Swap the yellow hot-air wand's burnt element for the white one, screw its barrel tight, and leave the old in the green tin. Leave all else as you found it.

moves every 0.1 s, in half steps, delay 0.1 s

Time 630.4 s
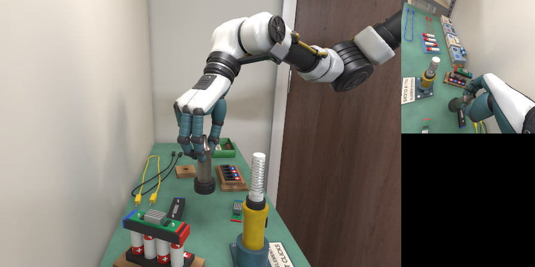C516 R501536352500600500438500422017t515531624i524563625m506563625r490541558l479541552e589502401

R529358464499424499500t501514495i498491497m500493497r499501499l500501499
R550384436499422499500
R568416412500422500500t502518495i498490497m500492497r499502499
R577450399500428500500t502523492i498488496m500490496
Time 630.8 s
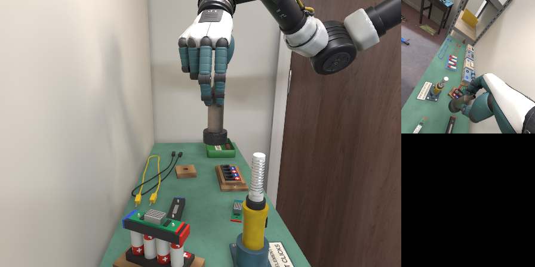C516 R507512344500600500481500402018t515530624i523563625m506562625r490542556l478542551e578491400

R573472405500438500500t503526490i498486495m500489495
R554486429499456499500
R532492458499474499500t502524491i498487495
R515496483
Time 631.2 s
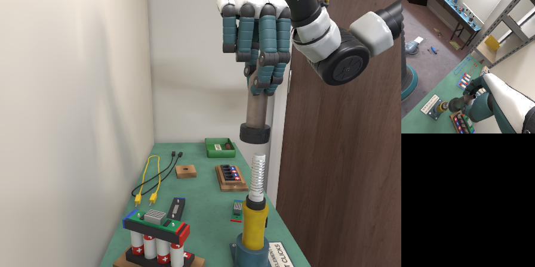C516 R518508328499600500518500402017t515531624i524563625m506563625r489543556l478542551e573496384

hold
Rt502522492i498488496m500490496
hold
hold
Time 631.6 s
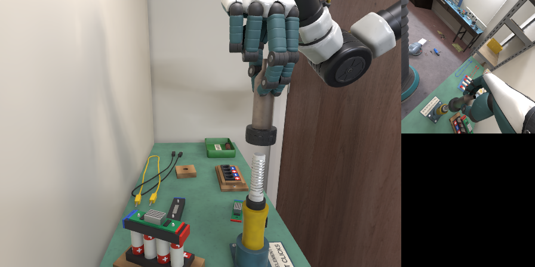C516 R519508328500600500520500402017t515531624i523563625m506563625r489543556l478542551e573497382

Rt502521492
hold
R503508500500498500500t502521493i499489497m499491496
R503532500497494500500
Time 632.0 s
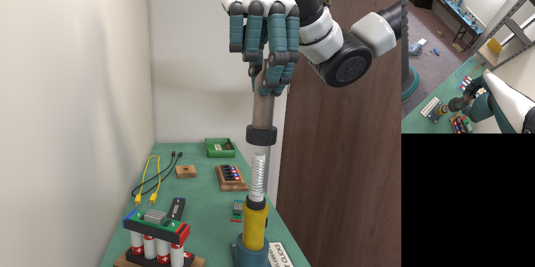C516 R519508327500600500520500402017t515531624i523563625m507563625r489543556l478542551e573497382

R503558500497484500500
R503574500497474500500
R503576500499468501500
R503572497500468500500t502519493
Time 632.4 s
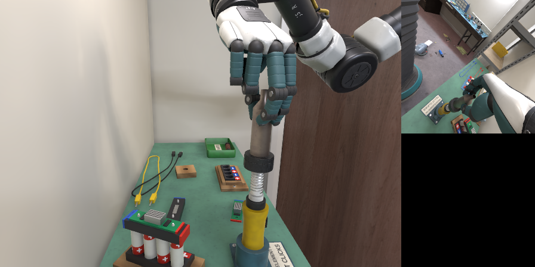C516 R519519328500600498531498405017t515531624i524563625m506563625r489543556l478542551e575500380

R503562497500474500500t502518494
R503546497m500492497
R503528500
hold
